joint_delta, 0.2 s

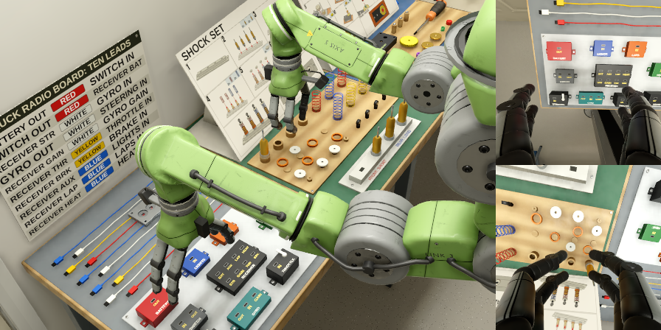R joints -8 14 42 53 125 141 33, 573 -127 120, -1 -1 -100, -19 98 0, 32, tips 19 -24 147, 18 24 147, -18 24 147, -18 -24 147. L joints 16 -20 81 50 124 143 -162, 472 311 152, 0 0 -100, 0 -100 0, 126, tips 18 74 147, 18 -74 147, -18 -74 147, -18 74 147. Torso joints 809. Base. Camera 3 664 910, 49 -54 -69, -79 -61 -8

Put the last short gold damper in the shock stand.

R477646373435572400594501t500500500i500500500m500500500r500500500 L500501500499500501499500 B500500500
